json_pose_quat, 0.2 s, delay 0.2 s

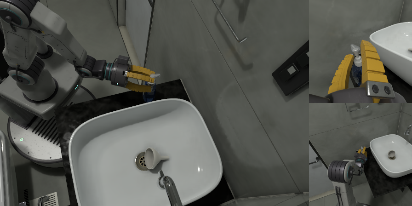R 536 141 935, 96 28 -4, 29 -95 9, 38. Camera 646 -272 1611, -9 45 -89, 89 43 13
{"arm": {"position": [0.536, 0.141, 0.935], "rotation": [0.069, -0.709, -0.134, -0.689], "gripper": 0.038}}

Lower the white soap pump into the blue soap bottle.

{"arm": {"position": [0.518, 0.136, 0.934], "rotation": [0.068, -0.745, -0.138, -0.649], "gripper": 0.037}}
